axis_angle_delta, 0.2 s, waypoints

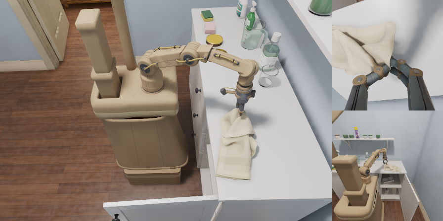R 447 -202 962, 8 -6 -100, 20 98 -4, 0, tips 0 -4 118, 10 9 122, -10 9 123. Camera 157 -805 1749, -3 61 -79, 100 -1 -4

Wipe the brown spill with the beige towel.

position: 0.5 2.7 -1.6; rotation: -0.19 0.76 0.62 3.2; thumb: 0.0 1.7 -1.1; index: 0.0 -1.9 -1.0; middle: 0.0 -1.9 -1.0
